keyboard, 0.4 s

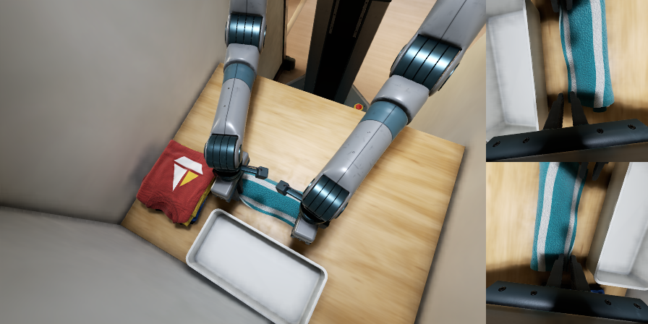R -113 763 164, -3 99 -14, -40 -14 -91, 16. L 64 769 63, -13 98 -13, 40 17 90, 16. Camera 812, -12 94 33, 99 12 0

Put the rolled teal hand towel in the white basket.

R> a5 r12 s10 z5 L> r14 w1 z4
